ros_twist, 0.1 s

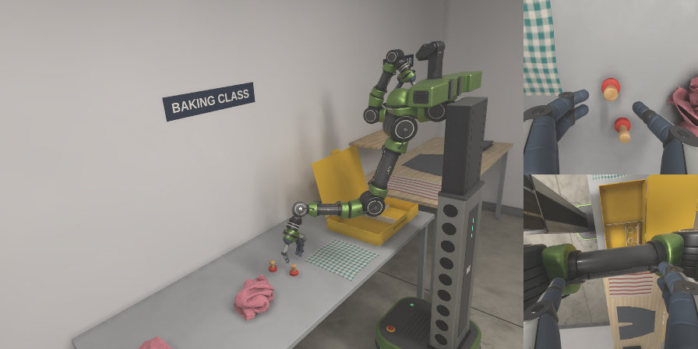R 265 -213 734, 0 0 -100, 100 0 0, 126, tips 0 -75 146, 12 74 147, -12 74 147. L 401 635 102, 0 0 -100, 1 100 0, 61, tips 0 39 145, 12 -38 146, -12 -39 146. Base. Camera -645 1680 1040, 72 -62 -32, -68 -73 -10

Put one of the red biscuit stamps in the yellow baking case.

right_twist: {linear: {x: 0.000, y: 0.000, z: 0.000}, angular: {x: 0.00, y: 0.00, z: 0.00}}
right_gripper: {position: 0.126}
right_thumb: {thumb_x: 0.000, thumb_y: 0.000, thumb_z: 0.000}
right_index: {index_x: 0.000, index_y: 0.000, index_z: 0.000}
right_middle: {middle_x: 0.000, middle_y: 0.000, middle_z: 0.000}
left_twist: {linear: {x: 0.011, y: 0.002, z: -0.074}, angular: {x: 0.00, y: 0.00, z: 0.00}}
left_gripper: {position: 0.051}
left_thumb: {thumb_x: 0.000, thumb_y: 0.000, thumb_z: 0.000}
left_index: {index_x: 0.000, index_y: 0.000, index_z: 0.000}
left_middle: {middle_x: 0.000, middle_y: 0.000, middle_z: 0.000}
cmd_vel: {linear: {x: 0.000, y: 0.000}, angular: {z: 0.00}}
